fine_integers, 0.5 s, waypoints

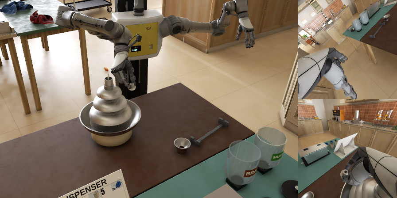R 757 -275 348, 42 32 -85, 62 -78 1, 10, tips 15 30 134, 17 64 135, 7 49 68, -11 46 61. L 386 576 293, 0 0 -100, -100 0 0, 104, tips 9 10 133, 25 -112 135, 7 -113 135, -11 -113 131. Base. Camera 1855 -613 1022, -78 30 -55, 35 94 2
75719,-27458,34842,-27056,-9452,-7734,1012,1520,3006,13401,1697,6389,13486,748,4888,6832,-1094,4630,6056,38568,57579,29258,22188,-22194,13,10370,877,987,13310,2492,-11248,13484,653,-11252,13532,-1133,-11319,13130,0,0,0

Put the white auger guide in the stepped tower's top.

66761,-34616,41057,-24186,-13748,-6916,0,1624,4620,12983,1922,4910,12908,744,4889,6823,-1092,4633,6049,38561,57557,29275,22206,-22207,1,10370,877,987,13310,2493,-11248,13484,654,-11252,13532,-1133,-11319,13130,-7,3,0
